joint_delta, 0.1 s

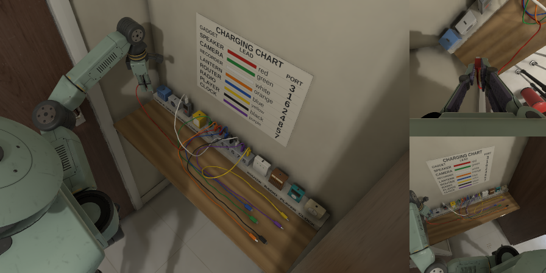R joints -81 109 72 76 76 107 38, 661 362 191, 8 1 -100, -62 -78 -5, 12. Torso joints 610. Base. Camera 232 -410 960, 43 44 -79, 73 -69 1

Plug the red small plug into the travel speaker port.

R581504543390557515759491 B500500500
